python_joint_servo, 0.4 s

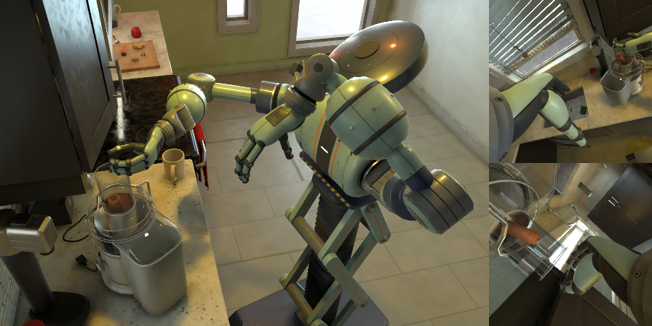R joints 91 46 -74 110 -151 43 145, 689 -137 1314, 98 -20 1, 20 97 -15, 40, tips 15 19 124, 21 74 126, 4 74 125, -13 74 122. L joints 143 42 -86 99 104 -102 58, 432 179 1448, 0 0 -100, -100 0 0, 96, tips 15 12 123, 21 -106 124, 4 -106 125, -13 -107 122. Torso joints 463. Camera 793 770 2025, -36 -68 -64, -89 46 1
right.servo_j([1.580, 0.808, -1.298, 1.913, -2.640, 0.749, 2.539])
right.gripper.move(0.040)
right.move_thumb(0.015, 0.019, 0.124)
right.move_index(0.021, 0.074, 0.126)
right.move_middle(0.004, 0.074, 0.125)
right.move_ring(-0.013, 0.074, 0.122)
left.servo_j([2.499, 0.741, -1.503, 1.728, 1.808, -1.786, 1.018])
left.gripper.move(0.096)
left.move_thumb(0.015, 0.012, 0.123)
left.move_index(0.021, -0.106, 0.124)
left.move_middle(0.004, -0.106, 0.125)
left.move_ring(-0.013, -0.107, 0.122)
torso.move(0.463)

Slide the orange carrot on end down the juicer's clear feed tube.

right.servo_j([1.605, 0.839, -1.280, 2.057, -2.636, 0.864, 2.597])
right.gripper.move(0.053)
right.move_thumb(0.015, 0.011, 0.124)
right.move_index(0.021, 0.082, 0.126)
right.move_middle(0.004, 0.083, 0.125)
right.move_ring(-0.013, 0.083, 0.122)
left.servo_j([2.501, 0.740, -1.502, 1.726, 1.809, -1.788, 1.017])
